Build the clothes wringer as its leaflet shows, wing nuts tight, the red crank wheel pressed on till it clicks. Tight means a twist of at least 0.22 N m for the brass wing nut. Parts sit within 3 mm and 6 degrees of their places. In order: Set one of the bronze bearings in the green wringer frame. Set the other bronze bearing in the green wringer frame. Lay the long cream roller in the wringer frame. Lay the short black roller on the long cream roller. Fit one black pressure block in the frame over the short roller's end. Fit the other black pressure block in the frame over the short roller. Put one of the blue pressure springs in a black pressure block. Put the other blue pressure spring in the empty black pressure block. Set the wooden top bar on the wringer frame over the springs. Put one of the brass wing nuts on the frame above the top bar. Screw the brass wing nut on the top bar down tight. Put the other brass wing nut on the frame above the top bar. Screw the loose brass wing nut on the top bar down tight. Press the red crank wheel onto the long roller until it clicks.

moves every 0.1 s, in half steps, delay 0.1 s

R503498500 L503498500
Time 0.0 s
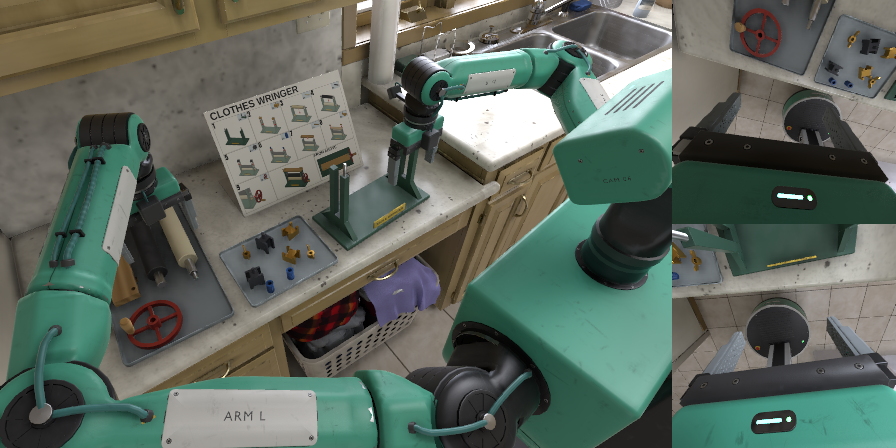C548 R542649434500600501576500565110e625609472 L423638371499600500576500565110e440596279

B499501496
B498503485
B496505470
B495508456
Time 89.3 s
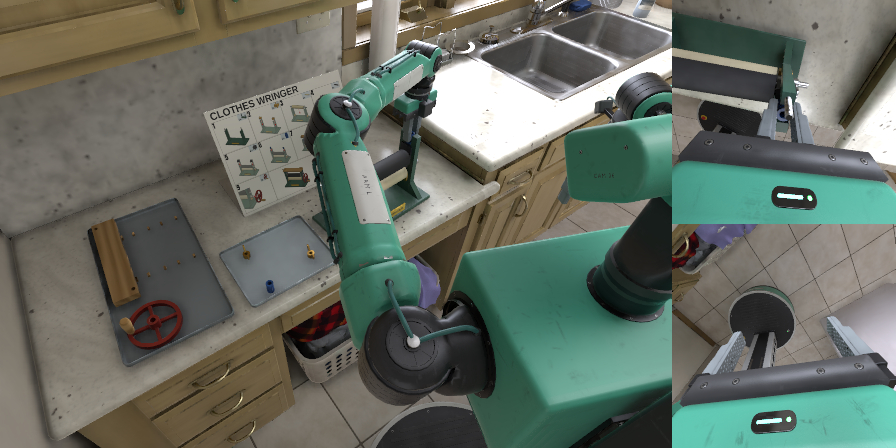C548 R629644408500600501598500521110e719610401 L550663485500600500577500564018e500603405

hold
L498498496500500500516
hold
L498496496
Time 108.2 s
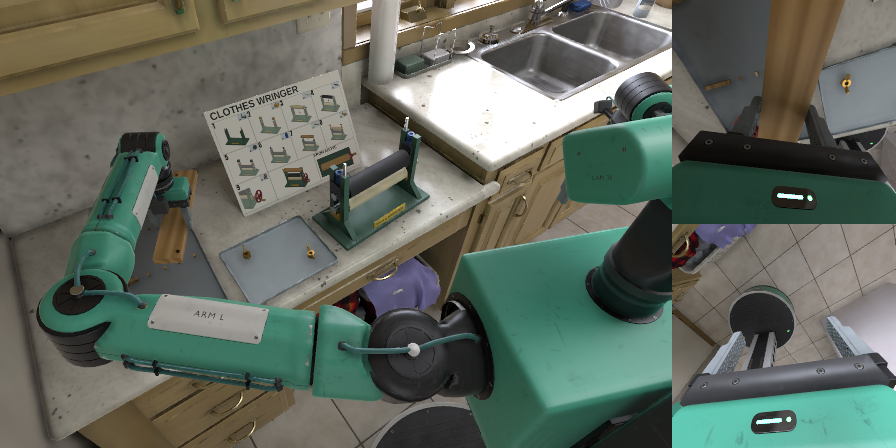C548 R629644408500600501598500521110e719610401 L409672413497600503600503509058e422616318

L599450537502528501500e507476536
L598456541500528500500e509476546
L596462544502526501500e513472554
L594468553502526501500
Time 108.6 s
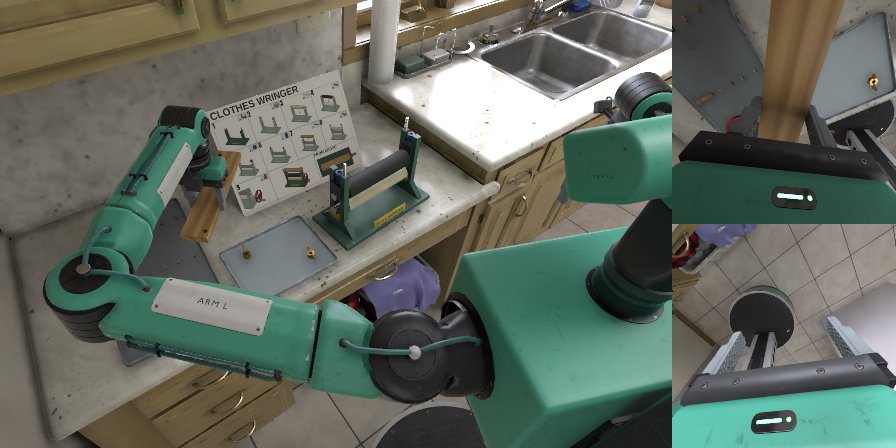C548 R629644408500600501598500521110e719610401 L429663421497600503599504489058e423612324

L591470559502528501500
L590476560502528501500
L590478563502528501500
L588476563500528503500e534474579
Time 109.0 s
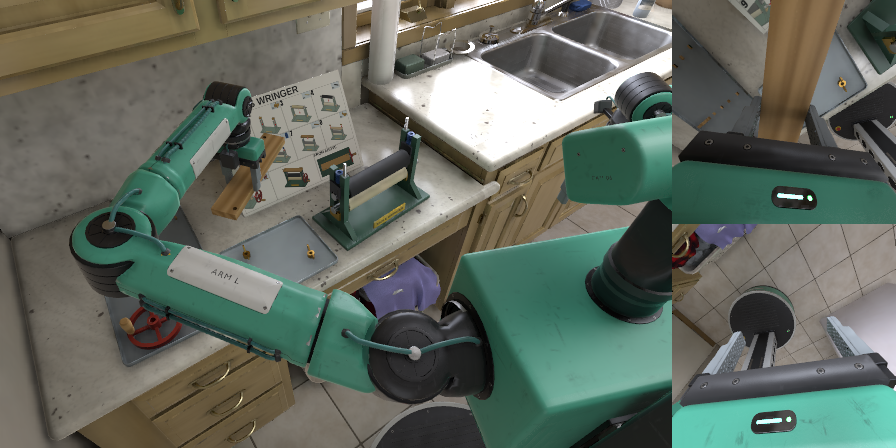C548 R629644408500600501598500521110e719611401 L448658434496600504595505469058e427607338

L588474563502528504500e540472581
L588474563503526503500e544476582
L588474563502526501500e548480580
L586474562502528501500e552480578
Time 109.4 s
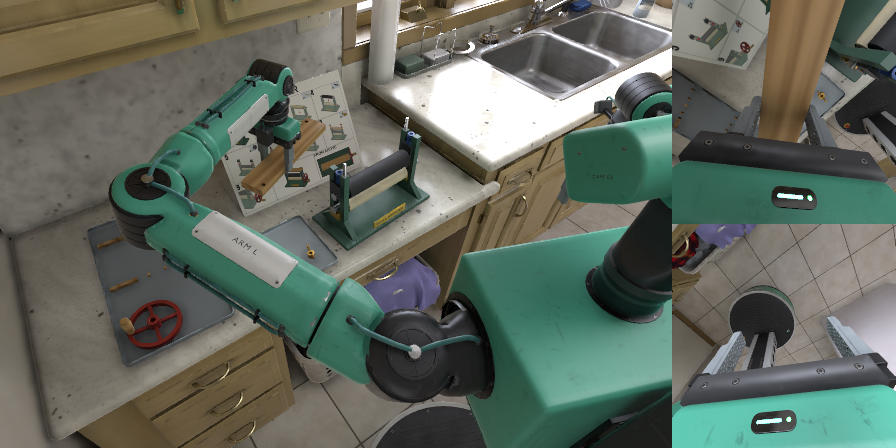C548 R629644408500600501598500521110e719611401 L467654447495600505587507451058e435601354

L588474563502528504500
L588472563502526504500
L586472562502526504500
L577474557502524501500e565488566
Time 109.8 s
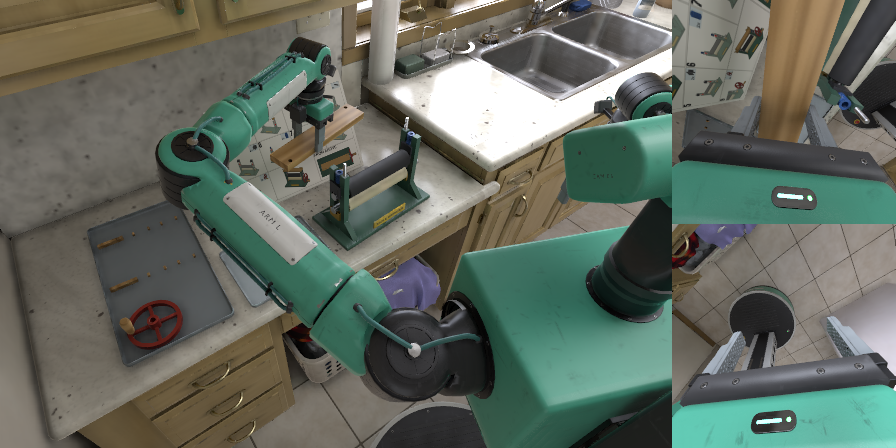C548 R629644408500600501598500521110e719610401 L485648461493600506575509435058e447597370

L566478549502522501500e560488554
L549482535502516501500
L535486523502512501500
L517492511
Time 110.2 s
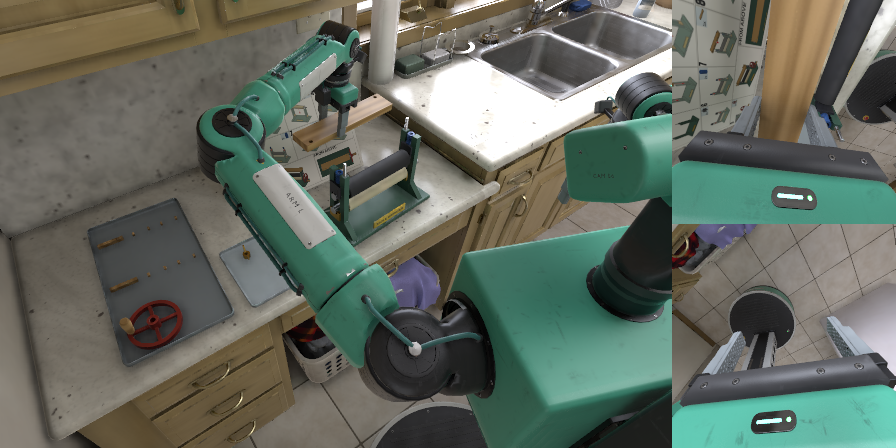C548 R629644408500600501598500521110e719610401 L498645471493600507565510425058e459595382

hold
hold
hold
hold
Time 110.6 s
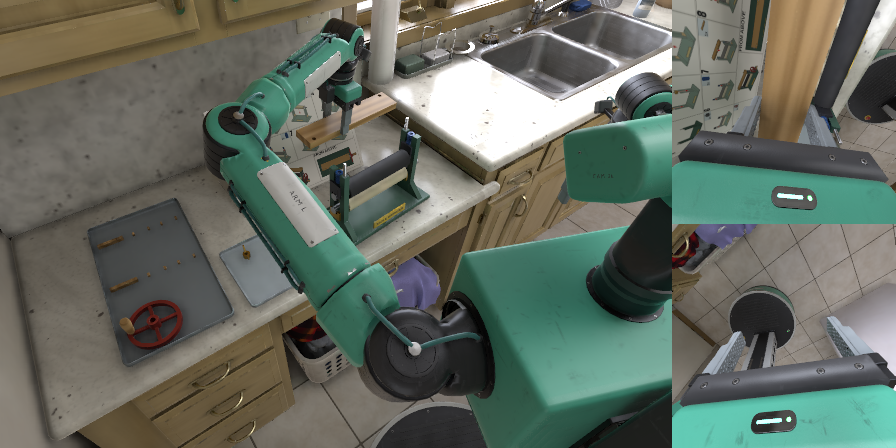C548 R629644408500600501598500521110e719610401 L499645472493599507564510424058e461595383

hold
L498498496
L497498495
L498496496501500498500
L500496497
hold
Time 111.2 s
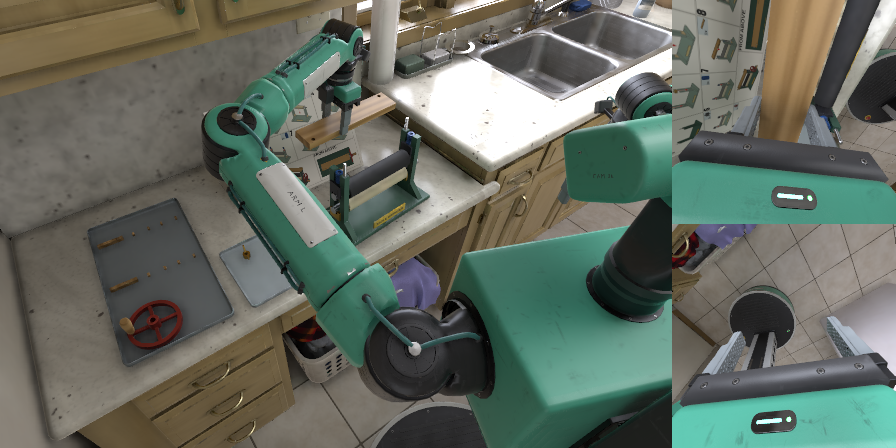C548 R629644408500600501598500521110e719610401 L499645471493599508564510424058e460595383

L502498494
L521498481498500499500
L542496467495500496500
L562496455492500494500
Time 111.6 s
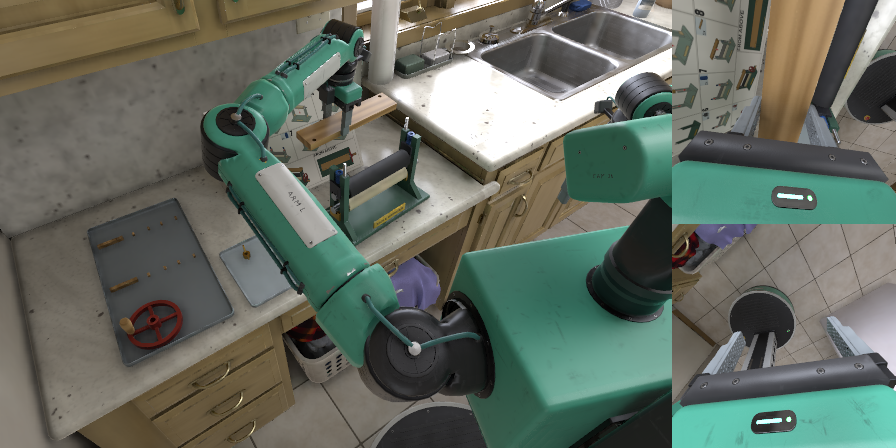C548 R629644408500600501598500521110e719610401 L501645470494600507564510424058e460595383

L573498448492500491500e507492503
L568500452493500492500e507492503
L552502462494500495500
L527512476495500496500
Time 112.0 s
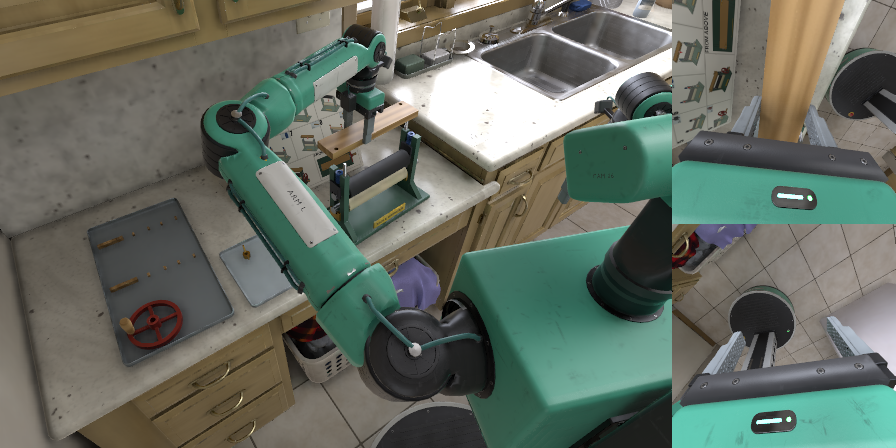C548 R629644408500600501598500521110e719610401 L514645461498600502564503424058e461593383

L512518489
L501514496
hold
hold
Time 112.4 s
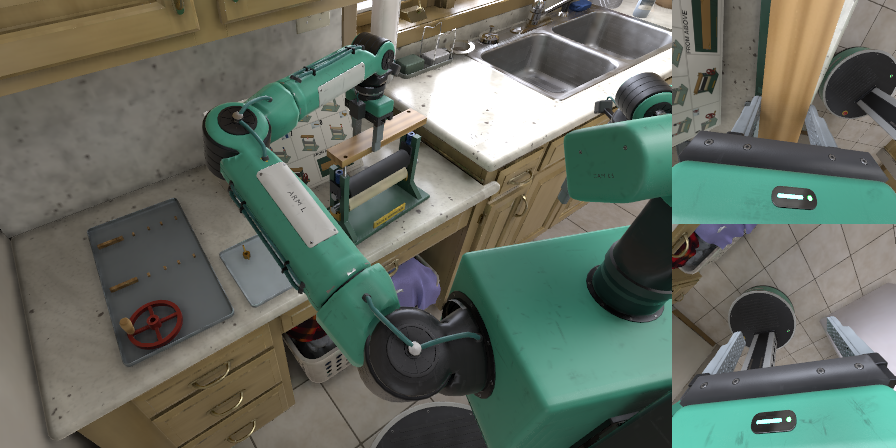C548 R629644408500600501598500521110e719610401 L518648458499600500564500424058e461595383

hold
L498498499
L498504499
L500508497
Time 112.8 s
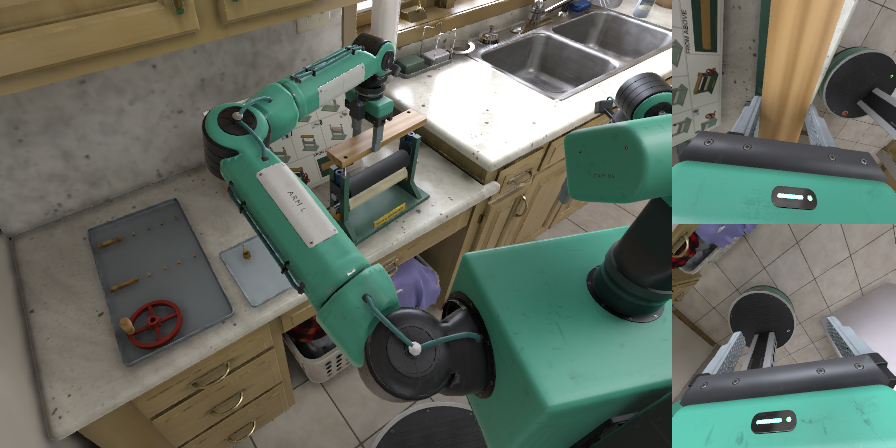C548 R629644408500600501598500521110e719610401 L518648458499600500564500424058e461595383

L500510497
L500508497
L500508497
L500508497
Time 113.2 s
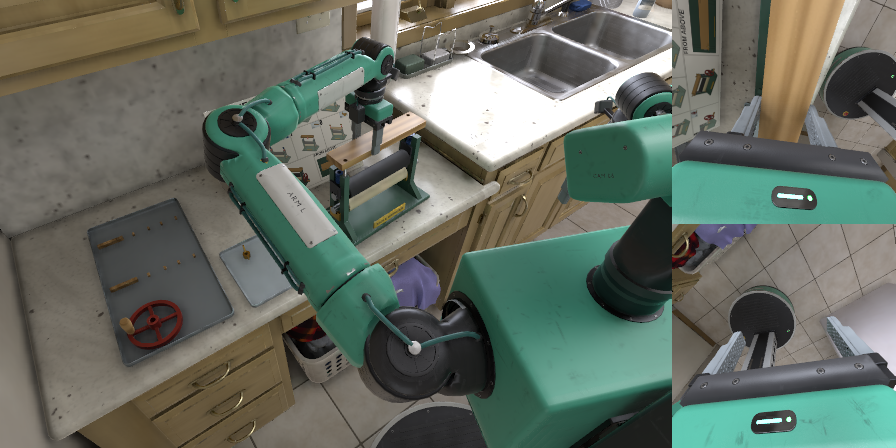C548 R629644408500600501598500521110e719610401 L518651458499600500564500424058e460596384

L498510499
L498510499
L500508497
L498508496
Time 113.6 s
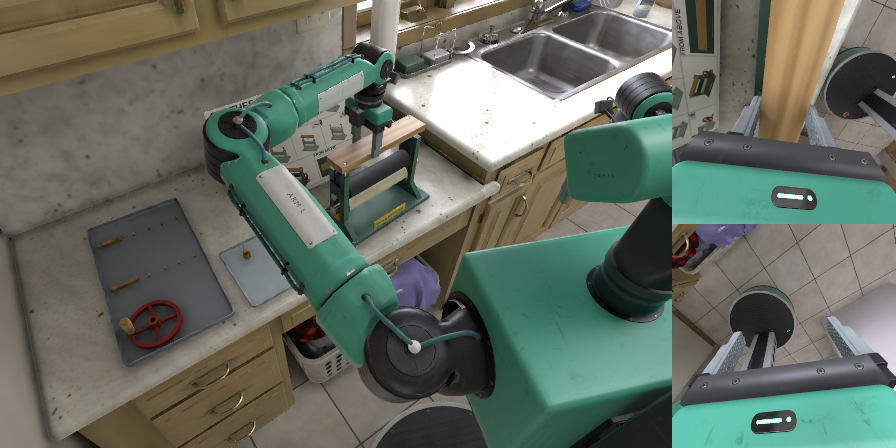C548 R629644408500600501598500521110e719610401 L518653458499600500564500424058e460598384

L498508496
L498508499
L498508499
L500510497
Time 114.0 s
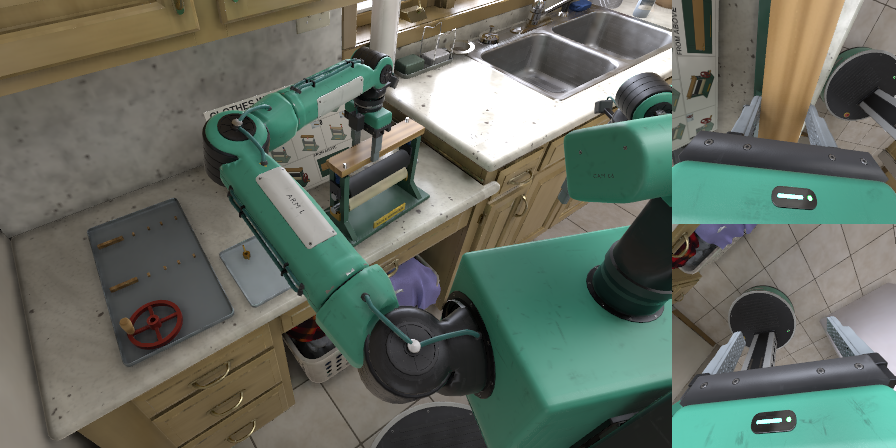C548 R629644408500600501598500521110e719610401 L518656458499600500564500424058e460599384

L500510497
L500508497
L500512497
L500498497
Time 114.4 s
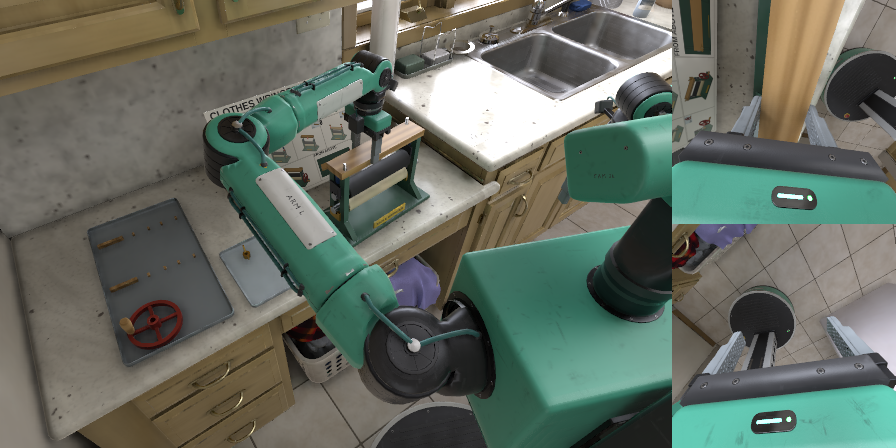C548 R629644408500600501598500521110e719610401 L518657458500600500564500424058e460600384

hold
hold
hold
hold
hold
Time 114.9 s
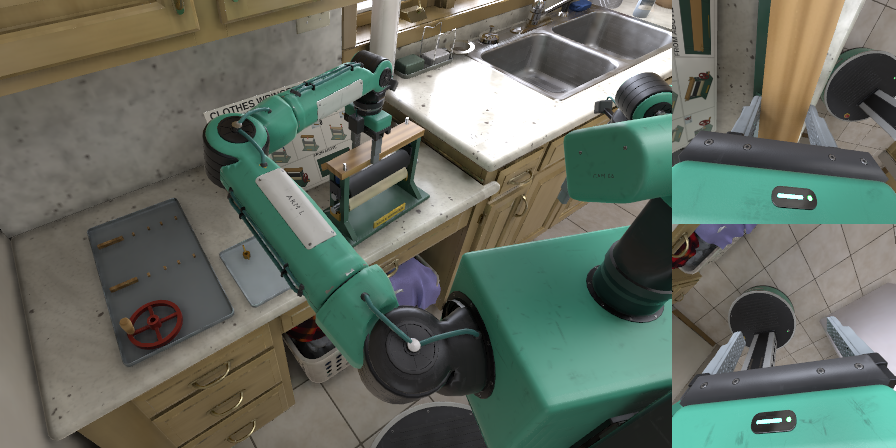C548 R629644408500600501598500521110e719610401 L518657458500600500565500424058e460600384

hold
L500502497
hold
L500504497
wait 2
L498504499
hold
L501504498
L503504497
L501504496
L498504496
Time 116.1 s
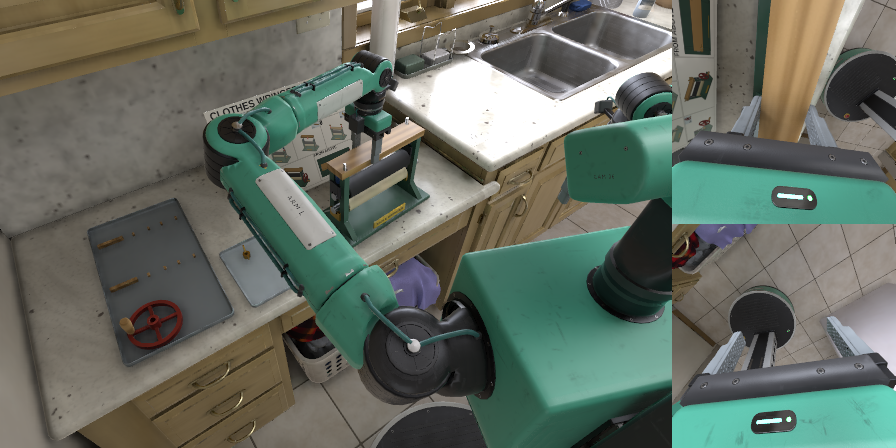C548 R629644408500600501598500521110e719610401 L518657458500600500564500424058e460600384

hold
L497504495
L495504496
L494504498
L494504501
hold
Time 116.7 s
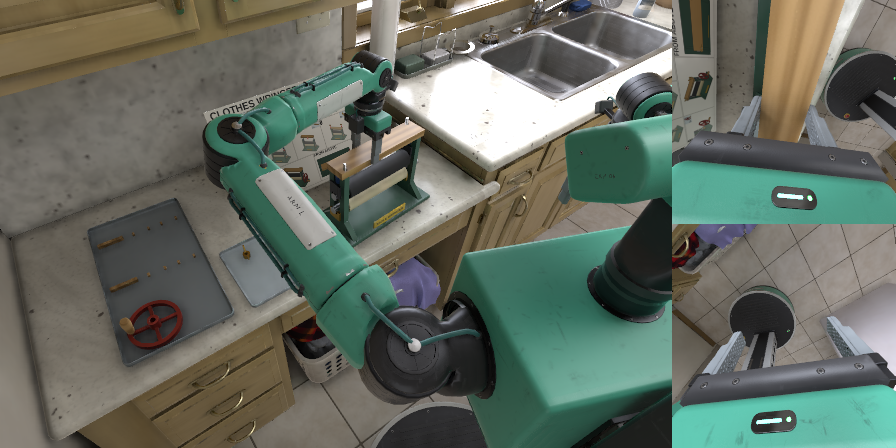C548 R629644408500600501598500521110e719610401 L518657458500600500564500424058e459600384

L496504502
L499502502
L500504503
L503504500
L503504500
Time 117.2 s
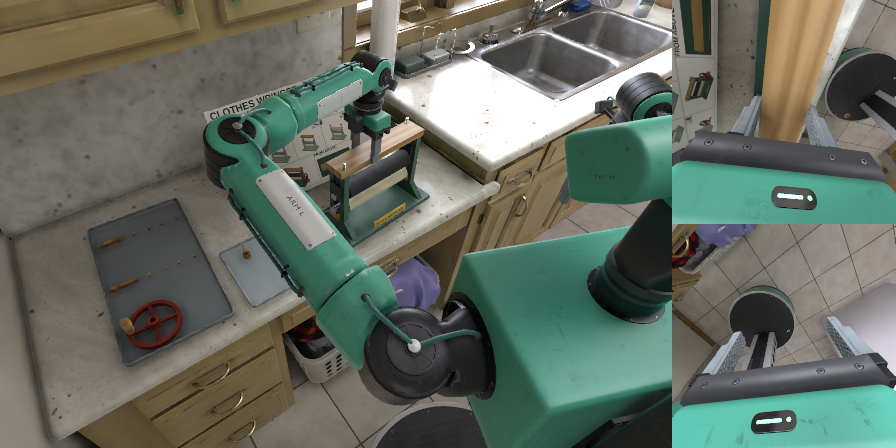C548 R629644408500600501598500521110e719610401 L518657458500600500564500423058e460600384

L504504498
L505504497
L507502495
L506502492
L506504492
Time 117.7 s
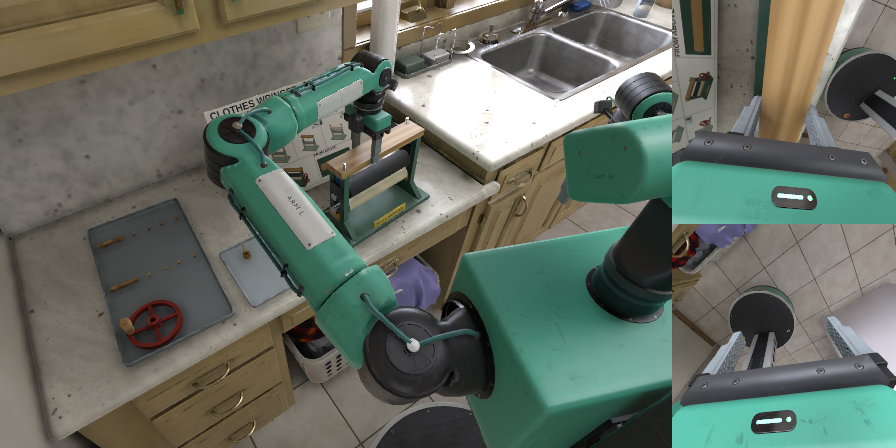C548 R629644408500600501598500521110e719610401 L518657458500600500564500423058e460600385

L503502493
hold
L502504491
L500502490
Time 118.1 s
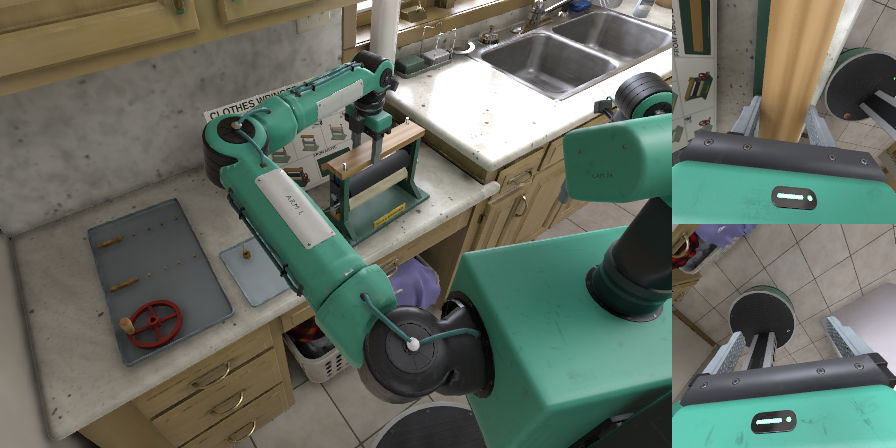C548 R629644408500600501598500521110e719610401 L518657458500600500564500423058e459600384

L499502489
L498504490
L498504493500502500500
L497502497
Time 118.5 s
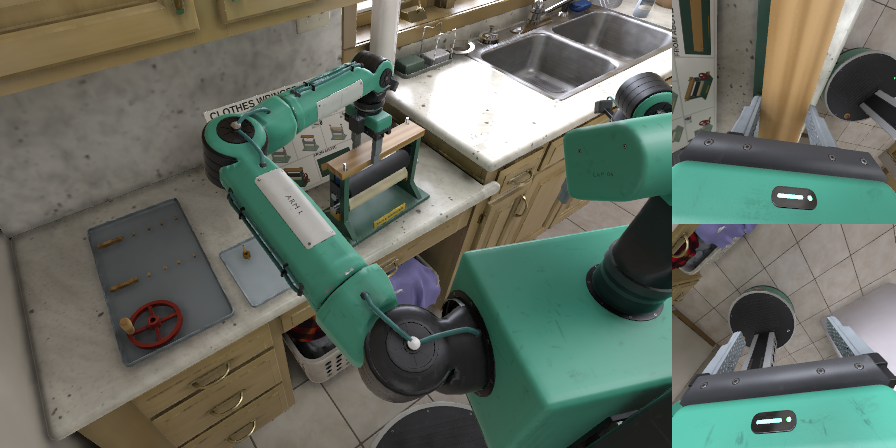C548 R629644408500600501598500521110e719610401 L518657458500600500564500423058e459600384

L497504500500504500500
L496504502
L497504503500500500500
L497504503500498500500
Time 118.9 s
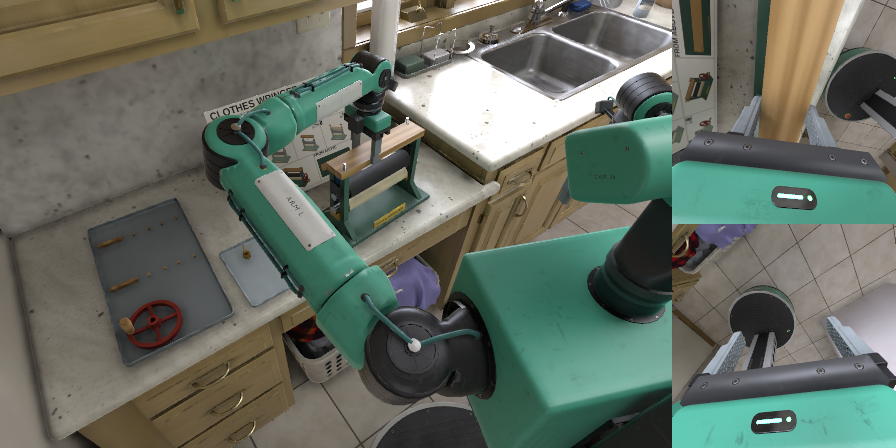C548 R629644407500600501598500521110e719610401 L518657458500600500564500423058e459601384

L499504502500496500500
L497504500500496500500
hold
L496502502
hold
L495504503
L495504506
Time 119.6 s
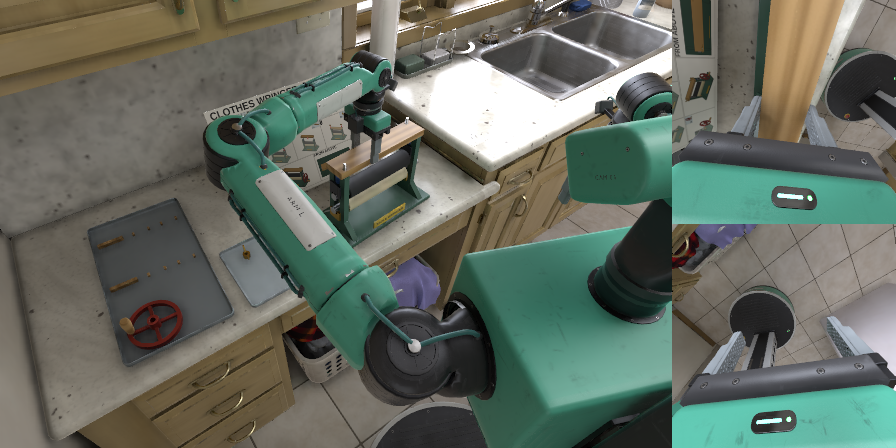C548 R629644407500600501598500521110e719610401 L518657458500600500564500423058e459601384

L494504508
L495504509
L496504505499498502500
L497504500500500503500
